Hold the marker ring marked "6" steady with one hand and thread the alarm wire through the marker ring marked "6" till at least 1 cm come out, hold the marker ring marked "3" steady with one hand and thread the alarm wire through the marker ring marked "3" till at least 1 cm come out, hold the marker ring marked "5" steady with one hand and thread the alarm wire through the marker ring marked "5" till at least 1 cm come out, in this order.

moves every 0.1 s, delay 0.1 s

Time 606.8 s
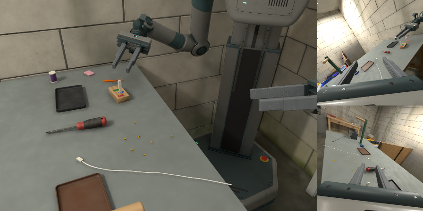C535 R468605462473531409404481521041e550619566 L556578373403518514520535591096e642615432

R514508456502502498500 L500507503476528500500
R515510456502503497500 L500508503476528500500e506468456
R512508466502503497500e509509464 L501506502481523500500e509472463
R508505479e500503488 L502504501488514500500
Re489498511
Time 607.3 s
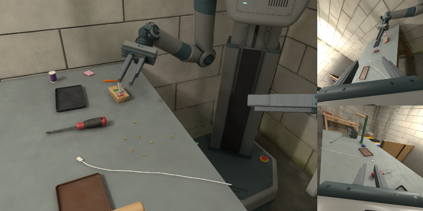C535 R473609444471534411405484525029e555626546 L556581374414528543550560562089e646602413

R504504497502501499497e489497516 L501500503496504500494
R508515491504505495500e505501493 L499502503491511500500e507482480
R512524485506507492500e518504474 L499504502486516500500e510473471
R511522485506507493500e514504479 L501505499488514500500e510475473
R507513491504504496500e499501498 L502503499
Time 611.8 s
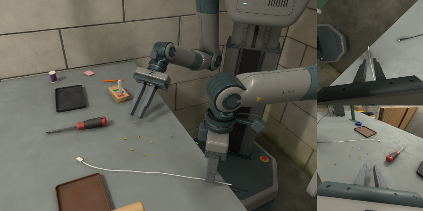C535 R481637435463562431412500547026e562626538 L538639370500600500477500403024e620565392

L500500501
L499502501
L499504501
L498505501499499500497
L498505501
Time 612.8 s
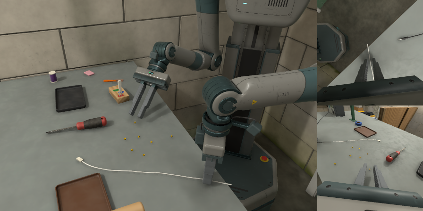C535 R482637435463562431412500547026e562626538 L536642370500600500478500402018e618566394

L499501501
L499501501
hold
L500501501
L500501501
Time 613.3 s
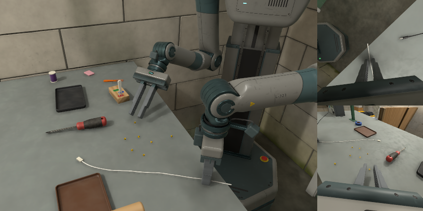C535 R482637435463562431412500547026e562626538 L536644371500600500478500402015e617567394

L500501501
L500501501
L501499501
hold
hold
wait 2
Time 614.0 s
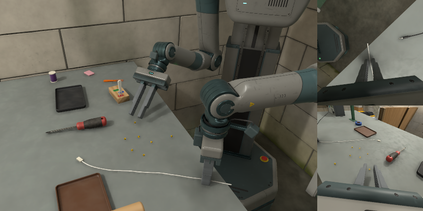C535 R482637435463562431412500547026e562626538 L536644371500600500478500402014e617567394

hold
R501499501500500500497 L501499500500500500497
hold
L501499500500500500497
hold
L501499501500500500497
hold
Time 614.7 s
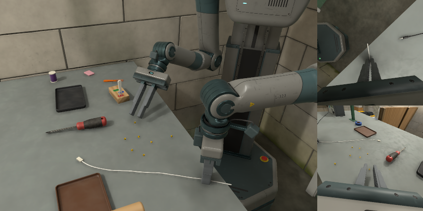C535 R482637435463562431412500547023e562626538 L536644371500600500478500402007e617567394

L501498501
L500496501500499500500
R500500500500500500497 L498493501500496500500
R500501499500500500496 L494489502500491499500
R499503498 L490488503500484499500
R499506497499500500497 L484488504500476498500
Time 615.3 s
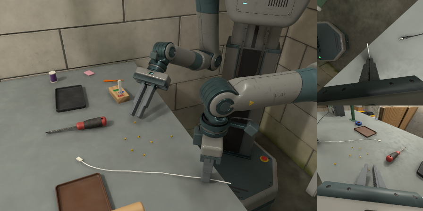C535 R481637434463562431412500547019e562626538 L535642371501600500483500401002e615565395

R498507497 L480489505500469498500
R498507497 L476489506500465497500
R499506498 L476489506500464497500
L475489506501464497500
L477490505500467497500
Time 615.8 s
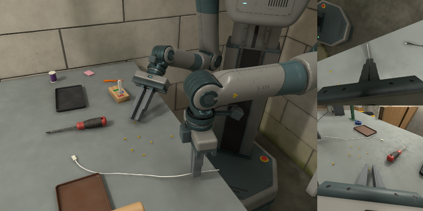C535 R481640433463561431412500547016e562626538 L526638372504600502526501404002e602563400

L481491504500472498500
R501499500 L487493504500479498500
hold
R501499500 L499497502500494500500
hold
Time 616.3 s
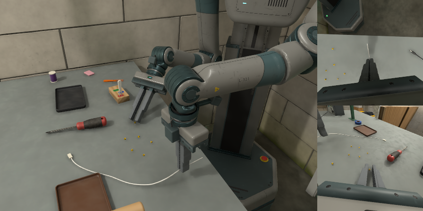C535 R480640433463561430412500547016e562626537 L519635374506600504555500417002e593559405

L502499501
hold
hold
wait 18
R501500500
R501501499
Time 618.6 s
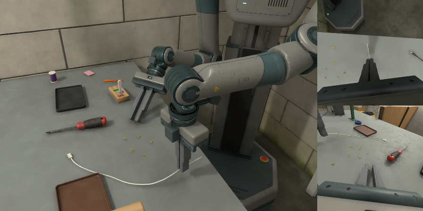C535 R480640433463561430412500547016e562626537 L519635374506600504557500418002e593560405

R501502499
R501502499
hold
R500501500
hold
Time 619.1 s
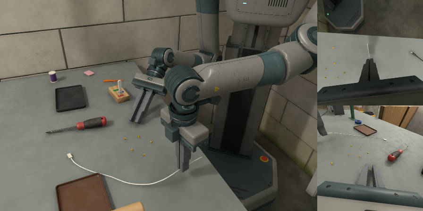C535 R480641432463561430412500547016e562626537 L519635374506600504557500418002e593560405

R500501500
R500501499
R501499500
hold
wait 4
L502499501500500500497
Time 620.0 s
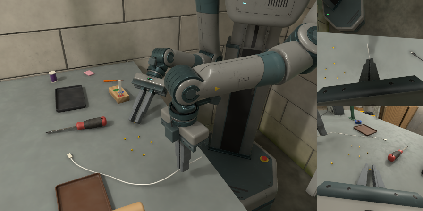C535 R480641432463561431412500547016e562626537 L519635374506600504557500418002e593560405

hold
hold
L502499501
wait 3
L502498501500500500509
hold
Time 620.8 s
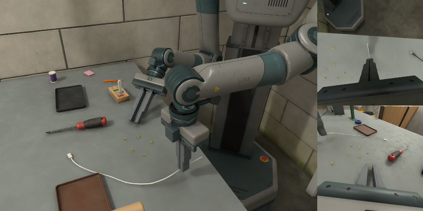C535 R480641432463561430412500547016e562626537 L520635374506600504557500418002e594560405

L502498501500500500509
L502499501
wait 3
R500499501500500500497
hold
R501499501500501500497
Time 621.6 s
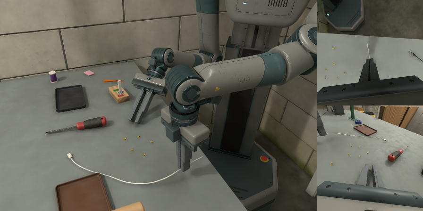C535 R480641432463561430412500547013e562626537 L520635374506600504557500418002e594560405

hold
R501499500500500500497
hold
R501498501
R502495502
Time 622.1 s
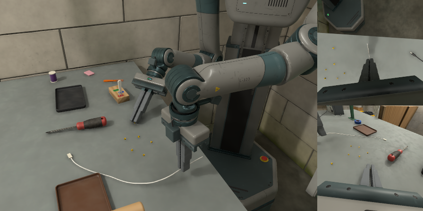C535 R480641432463562431412500548006e562626537 L520635374506600504557500418002e594560404

R503491504500500501500
R507486503501498503500
R512483501502495507500
R519483494504489513500
R525485486505484519500e496498514
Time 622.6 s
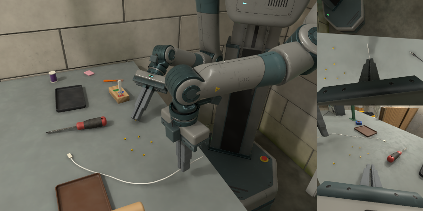C535 R482637433462561430411496545006e563626538 L520635374506600504557500418002e594560404

R529488480506480523500e492499517
R532490476506478526500e489499517
R533492475507477527500e485500516
R534493475507476527500e481500514
R534493475507476527500e477501512
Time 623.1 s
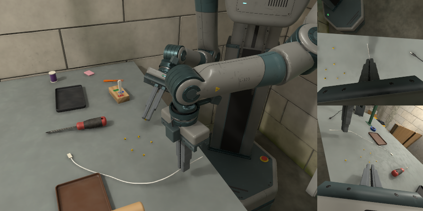C535 R492634426462556426408466521006e561626543 L520635374506600504557500418002e594560405

R533493475507476527500e473502509
R533493476507476528500e469503506
R533493476507476528500e466503502
R533493476507476528500e464503499
R532493476507476527500e461503494
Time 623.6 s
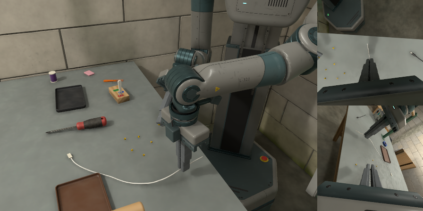C535 R505631416468550420426433489006e551626547 L520635374506600504557500418002e594560405

R532494476507477527500e459503490
R532494477507477527500
R531495477507476527500
R531495477508476527500
R530494477508476527500
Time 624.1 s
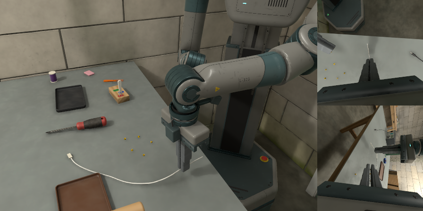C535 R519629405477547415469413461006e533627542 L520635374506600504557500418002e594560404

R530494477508477527500
R529494478507477527500e456496467
R526495480507479525500e458495466
R522497484505482520500
R516498488504487514500
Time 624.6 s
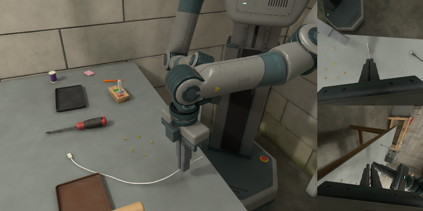C535 R530627396486548414515415450006e518626529 L520635374506600504557500418002e594560404

R510499492
R506499495
hold
hold
hold
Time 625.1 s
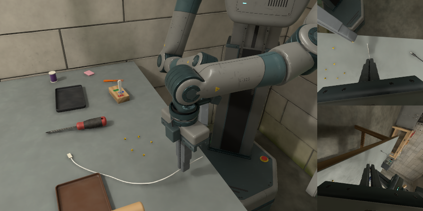C535 R533627393489549414527418450006e515626526 L520635374506600504557500418002e594560404

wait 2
R503502497
R505505494
R509510487
R511514483
R512516480
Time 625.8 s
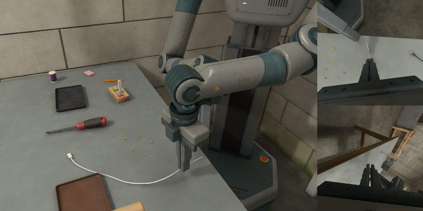C535 R535630390489549414527418450006e517627523 L520635374506600504557500418002e594560404

R511515482
R509511486
R505507492
R503503496
R502501498
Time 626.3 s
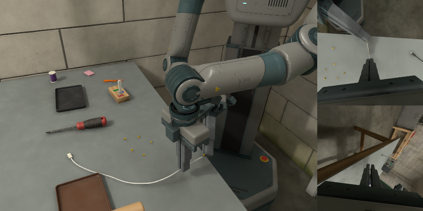C535 R538635385489549414527418450006e521627520 L520635374506600504557500418002e594560404

hold
hold
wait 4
L502499502
L503499502
L504499502
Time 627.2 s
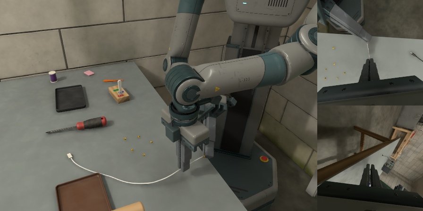C535 R538635384489549414527418450006e521627520 L520635374506600504557500418002e594560404

L506499502
L506498503
L508498504
R501499501500500501500 L509498506
L511498507
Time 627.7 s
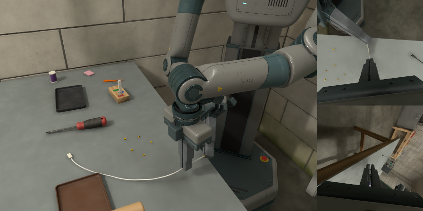C535 R538635384489549414527418450006e521627520 L522635375506600504557500418002e598562403

L512498508
L513498509
L514499509
L513499508
L511499507
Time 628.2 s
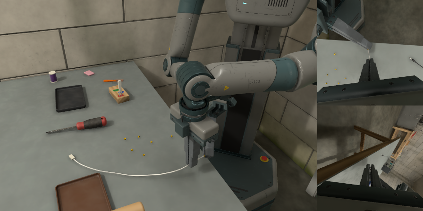C535 R538635384488549414528418450006e521627520 L527635378506600504557500418002e604565400

hold
hold
L503499502
hold
hold
hold
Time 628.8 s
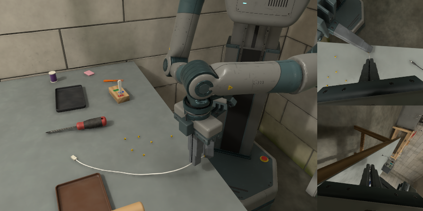C535 R538635384488549414528418450006e521627520 L528635379506600504557500418002e606566400

hold
R501499501500500500513
hold
hold
hold
R500497502
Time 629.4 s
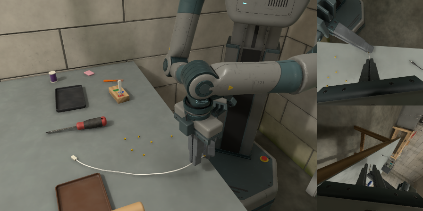C535 R538635384488549414528418450019e521627520 L528635379506600504557500418002e606566399

R498495506
R495490512500500499500e490498507
R491486519499502497500e489498513
R485485523498506492500 L499498500
R478488523497511486500 L498499499
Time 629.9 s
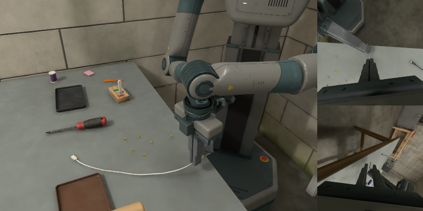C535 R536632388489549414526418450019e519627524 L528635379506600504557500418002e606566399

R473492520496515480500 L495498497
R469496518495519476500 L493499496
R467498516494521473503e525503520 L491499495
R465499516494523472500e527503517 L490499494
R464499515494523471500 L489499493
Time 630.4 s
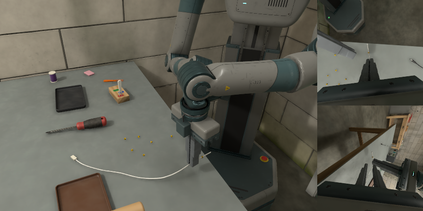C535 R526630395485549414494413452022e524628531 L526635378506600505557500418002e603565401

R464500516494523471500 L489499493499500501500
R464500515494523471500 L489499493
R464500516494523471500 L490499493
R463500516494523471500e526501498 L491499494
R463500516494523471500e523501495 L493499496
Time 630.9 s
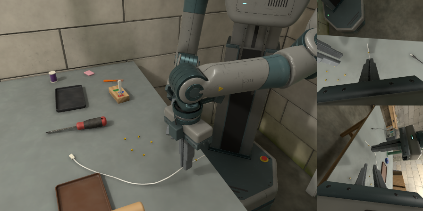C535 R510630401478550416442424470022e537629535 L521635375506600504557500418002e595561404

R462501517494523471500e520501492 L496499498
R462500517494523471500e519502488
R462500517494523471503e518502485
R462501517494523471500e515502481 L502498501
R462501517494523471500
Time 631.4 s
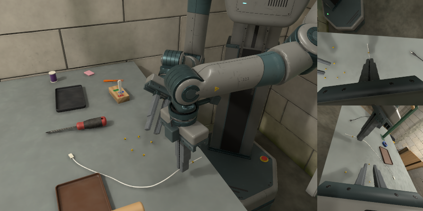C535 R494631408474554420411454498025e544629532 L519635374506600504557500418002e594560405

R462501517494523471500e520501467
R464503516494522473500e522500462 L502499502
R468506513495519476500e517499463
R474509509497515481500e509499471
R482510504498510487500e502499480
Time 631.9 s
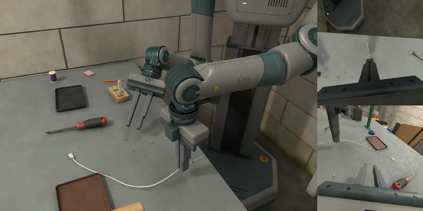C535 R479632413472558424404491528025e550629520 L519635374505600504557500418002e594560405

R489509501499506493500e500500489
R495506499
hold
hold
hold
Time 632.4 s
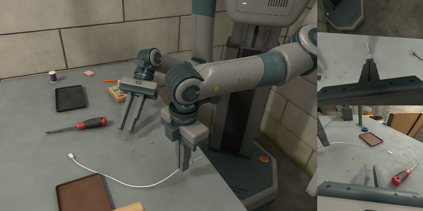C535 R475635414473560425406500535025e550629518 L519635374506600504557500418002e594560405

hold
hold
hold
hold
hold
